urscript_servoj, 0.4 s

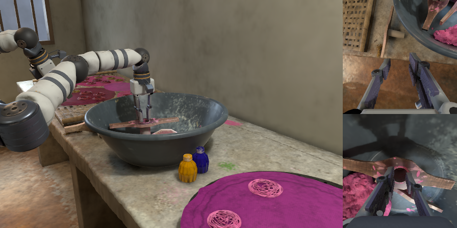R joints 135 -7 -70 49 65 -88 -76, 565 -356 115, 3 0 -100, 62 -79 2, 24. L joints 143 4 96 90 -90 -88 -134, 445 -87 229, 45 -15 -88, -62 -76 -19, 40. Torso joints 350. Camera -543 -709 498, 93 20 -31, 21 -98 -2
servoj([2.3516, -0.1251, -1.2140, 0.8530, 1.1418, -1.5354, -1.3311]) # right
rq_move(204) # right
servoj([2.4892, 0.0644, 1.6742, 1.5670, -1.5721, -1.5278, -2.3344]) # left
rq_move(170) # left
set_torso([0.350])

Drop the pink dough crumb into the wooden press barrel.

servoj([2.4160, -0.0756, -1.2191, 0.7338, 1.0956, -1.6331, -1.2732]) # right
rq_move(178) # right
